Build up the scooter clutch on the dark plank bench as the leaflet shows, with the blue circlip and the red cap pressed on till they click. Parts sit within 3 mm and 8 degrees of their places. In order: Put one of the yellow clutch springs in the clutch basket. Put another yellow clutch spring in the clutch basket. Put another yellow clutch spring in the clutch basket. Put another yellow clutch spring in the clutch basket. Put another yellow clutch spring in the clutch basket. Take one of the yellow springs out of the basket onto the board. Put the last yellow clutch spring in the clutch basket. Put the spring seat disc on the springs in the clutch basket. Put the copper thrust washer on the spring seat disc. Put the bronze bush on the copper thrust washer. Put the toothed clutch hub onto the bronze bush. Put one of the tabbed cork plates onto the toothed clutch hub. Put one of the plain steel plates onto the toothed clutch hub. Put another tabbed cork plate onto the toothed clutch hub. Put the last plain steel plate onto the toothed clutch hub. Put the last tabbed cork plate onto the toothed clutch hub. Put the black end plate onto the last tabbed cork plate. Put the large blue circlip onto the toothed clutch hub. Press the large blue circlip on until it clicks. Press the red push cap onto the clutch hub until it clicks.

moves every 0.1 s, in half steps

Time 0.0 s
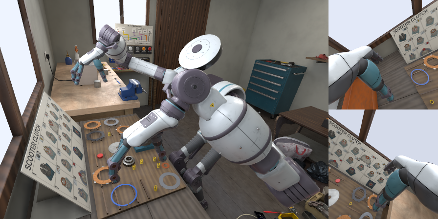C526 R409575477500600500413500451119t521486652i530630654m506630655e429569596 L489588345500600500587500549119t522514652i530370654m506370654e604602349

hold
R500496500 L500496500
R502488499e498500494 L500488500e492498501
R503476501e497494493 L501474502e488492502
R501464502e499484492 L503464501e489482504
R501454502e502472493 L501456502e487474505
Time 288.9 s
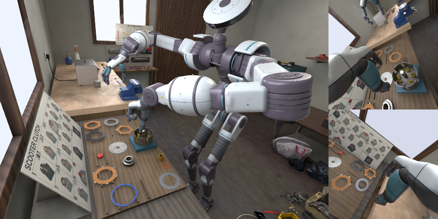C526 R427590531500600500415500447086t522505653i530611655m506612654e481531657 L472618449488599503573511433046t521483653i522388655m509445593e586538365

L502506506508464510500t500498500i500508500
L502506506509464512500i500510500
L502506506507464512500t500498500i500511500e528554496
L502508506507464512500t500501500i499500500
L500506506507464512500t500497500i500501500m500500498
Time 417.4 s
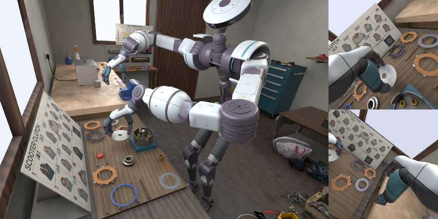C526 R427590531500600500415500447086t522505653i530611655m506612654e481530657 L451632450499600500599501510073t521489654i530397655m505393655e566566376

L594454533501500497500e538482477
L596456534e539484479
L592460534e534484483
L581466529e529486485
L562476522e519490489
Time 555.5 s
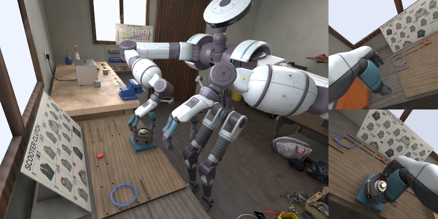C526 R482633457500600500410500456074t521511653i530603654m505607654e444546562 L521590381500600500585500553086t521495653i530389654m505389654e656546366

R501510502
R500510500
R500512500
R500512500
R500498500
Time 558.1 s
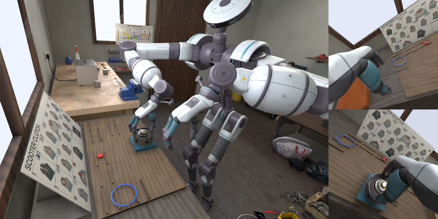C526 R482634457500600500410500456081t521508653i530610655m506608654e444547561 L521590381500600500585500553086t521495653i530389654m505389654e656546366

R498464505 L469524497500502500500
R483446523i500499500 L446544493500504500500
R464442548500498500500 L427558489500504500500
R448446571499496498500 L417568490500504500500
R442452584499496498500 L414570492498506501500
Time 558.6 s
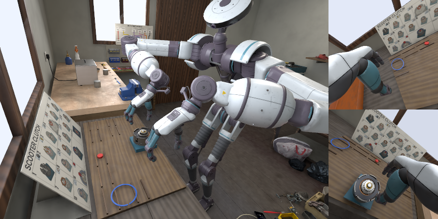C526 R475621467500600500411500455080t521508653i530608655m506608654e443539576 L505603379501600501587499550086t521496653i530389654m505389654e643553363

R441454586500496500500e516464633 L413570490496506501500e421540493
R441454586500496500500e526464631 L412570488498504501500e419538496
R442454584e533470633 L412572486499504503500e419540500
R440458585499498498500e541480632 L412574486499506503500e420544504
R440456585500496500500e548484627 L417568489e426540507
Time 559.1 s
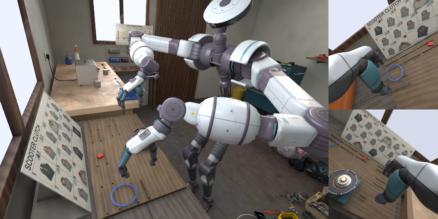C526 R459610489500600499412500452080t521508653i530608655m506608654e450532609 L483621376500600501589499546086t521496653i530389654m505389654e622563363

R438456585500496500500e555488623 L424560490498504501500
R440454585 L439546491496504501500
R441456586500498500500 L457532493
R442458586500496500500 L479522495499502503500
R440454585500496500500
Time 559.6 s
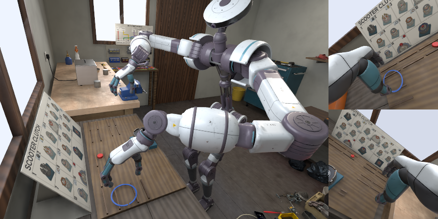C526 R443598511500600500414500449080t521508653i530608655m506608654e465531639 L471630374500600500590500543086t521496653i530389654m505389654e609569365

R444456579500496500500
R448460573
R458470559500498500500
R469480542
R482490522
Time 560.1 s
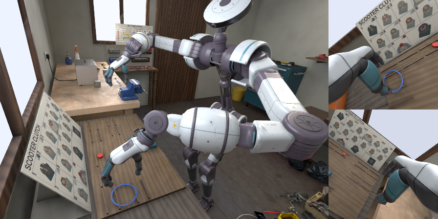C526 R432590526500600499415500447080t521508653i530608655m506608654e478534654 L471630374500600500590500544086t521496653i530389654m505389654e609569365

hold
hold
hold
L500516500
L498532501
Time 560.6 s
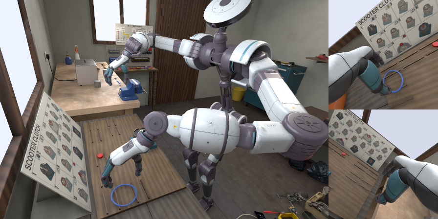C526 R432590526500600500415500447080t521508653i530608655m506608654e479534655 L471632374500600500590500544086t521496653i530389654m505389654e609570365

L499554503
L496560501
L499566503
L498556501
L501542502
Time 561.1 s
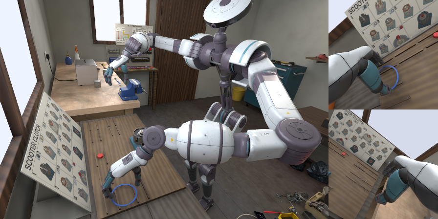C526 R432590526500600500415500447080t521508653i530608655m506608654e479534655 L471647375500600500590500544086t521496653i530389654m505389654e608576367

L500528500
L500514500
hold
hold
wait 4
L500502500
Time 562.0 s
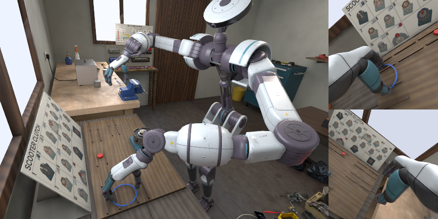C526 R432590526500600500415500447080t521508653i530608655m506608654e479534655 L471649375500600500590500544086t521496653i530389654m505389654e608578367

L500508500
L500512500e497498499
L500512500
L499510498
L500512500
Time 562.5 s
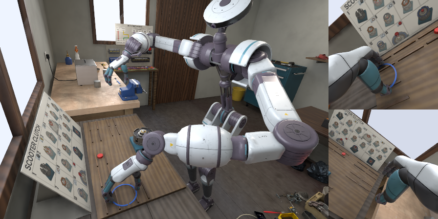C526 R432590526500600500415500447080t521508653i530608655m506608654e479534655 L470651374499600500590501544087t521496653i530389654m505389654e608578367

L500500500
Lt500499500i499499501m501499501
L500500500
hold
hold
hold
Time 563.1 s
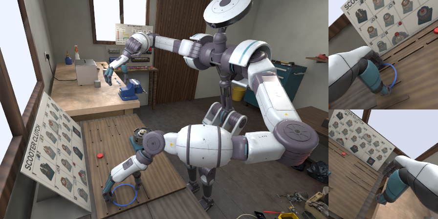C526 R432590526500600500415500447080t521508653i530608655m506608654e479534655 L470651374499600500590500544087t521496653i529388655m506388655e608578367

Lt500497500m500502499
Lt500495500i500503499m500505499
L500502500t500495500i500507500m500509500
Lt500495500i500510500m500501500
Lt500495500i500505500m500499500
Lt500495500i500504500
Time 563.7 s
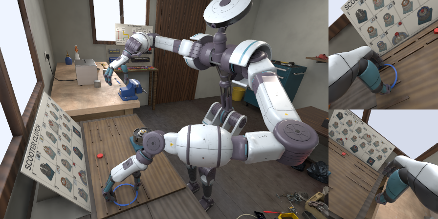C526 R432590526500600500415500447080t521508653i530608655m506608654e479534655 L470651374499600500590501544077t521491653i529395655m506392654e608578367

Lt500495500i500503500
Lt500497500i500502500m500502500
Lt500493500i500504500m500503500
Lt501488500i500507500m500505500
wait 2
L500494500
L500486500
L500472500
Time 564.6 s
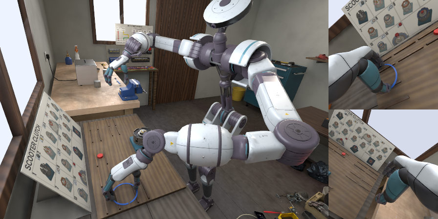C526 R432590526500600500415500447080t521508653i530608655m506608654e479534655 L471650375500600500590500544075t521489653i529396655m506392654e608578367

L501464502
L501458515
L502458529
L506464549
L508472566
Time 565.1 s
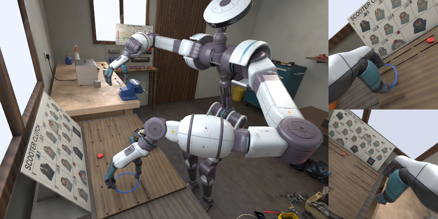C526 R432590526500600500415500447080t521508653i530608655m506608654e479534655 L471640382499600500590501544075t521489653i529396655m506392654e608575366

L510478584e490502502
L511478592e484500502
L511476598e478502504
L511476605e472508506
L512476607e467512508
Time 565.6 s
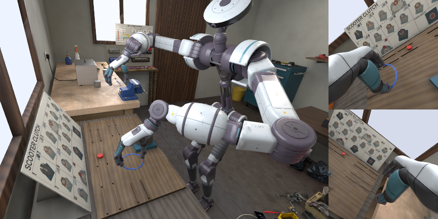C526 R432590526500600500415500447080t521508653i530608655m506608654e479534655 L474634406499600500590501544075t521489653i529396655m506392654e605576367

L511476605e461512510
L511474605e456512512
L511474605e450512515
L512476607e444516517
L511476605499500498500e438516521
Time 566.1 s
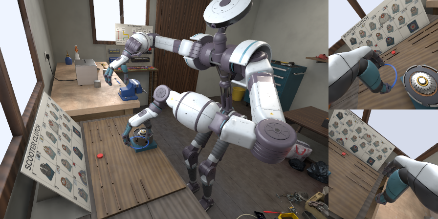C526 R432590526500600500415500447080t521508653i530608655m506608654e479534655 L478627433499600500590501544075t521489653i529396655m506392654e594580370

L512476607e433516525
L511474605e430514529
L511476596e432514530
L508480585e437514530
L507486564e451510523
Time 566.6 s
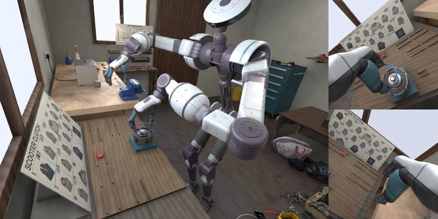C526 R432590526500600500415500447080t521508653i530608655m506608654e479534655 L480621457499600500590501544075t521489653i529396655m506392654e577584377

L505490541
L503494520
hold
hold
hold
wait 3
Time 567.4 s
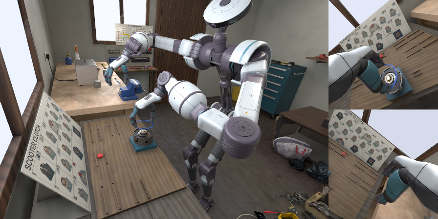C526 R432590526500600500415500447080t521508653i530608655m506608654e479534655 L481620461500600500590500544075t521489653i529396655m506392654e573584380

L499516498
L497530499
L499544498
L497544499
L499538498
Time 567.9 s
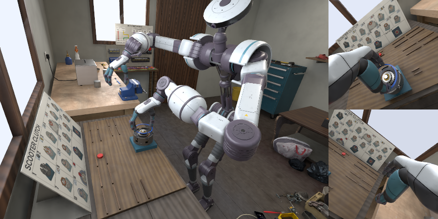C526 R432590526500600500415500447080t521508653i530608655m506608654e479534655 L481628460500600500590500544075t521489653i529396655m506392654e575588380

L499526498e506506500
L500512500
hold
hold
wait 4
L499502498
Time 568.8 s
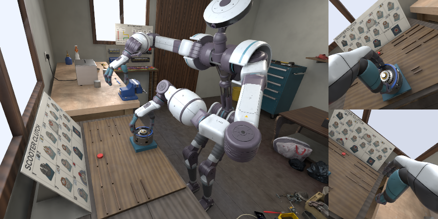C526 R432590526500600500415500447080t521508653i530608655m506608654e479534655 L480631460500600500590500544075t521489653i529396655m506392654e575589380

hold
L499506498
L499508498
L500512500
L500512500
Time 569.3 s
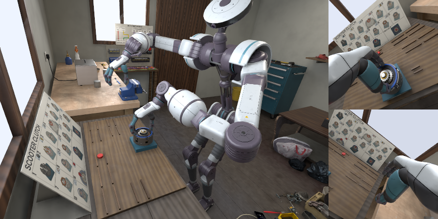C526 R432590526500600500415500447080t521508653i530608655m506608654e479534655 L480633460500600500590500544075t521489653i529396655m506392654e576590381

L500500500
hold
hold
hold
hold
hold
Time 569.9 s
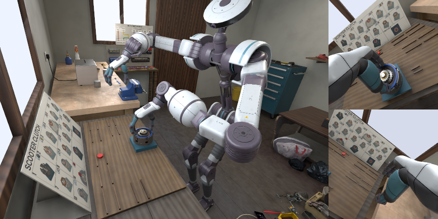C526 R432590526500600500415500447080t521508653i530608655m506608654e479534655 L480633460500600500590500544075t521489653i529396655m506392654e576590381

hold
Lt501490500i500506500m500503500
Lt500496500i500501500m500501500
Lt500502500i500496500m500499500
Lt500504500i500495500
Lt500505500i500494500
Li501493499
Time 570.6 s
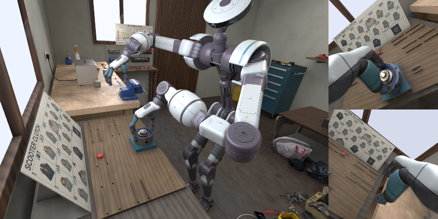C526 R432590526500600500415500447080t521508653i530608655m506608654e479534655 L481633460500600500590500544080t521493653i529394655m506391654e576590381

Li501493499
Li500498500
Lt500499500i500501500
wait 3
L501496497
L505494496
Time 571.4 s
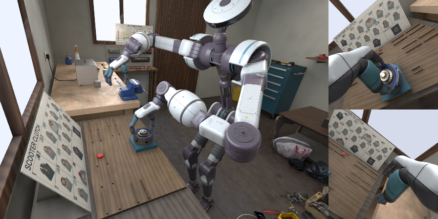C526 R432590526500600500415500447080t521508653i530608655m506608654e479534655 L480633460500600500590500544082t521493653i530391654m506391654e576590381

L505494496
hold
hold
hold
L500504500
L500508500
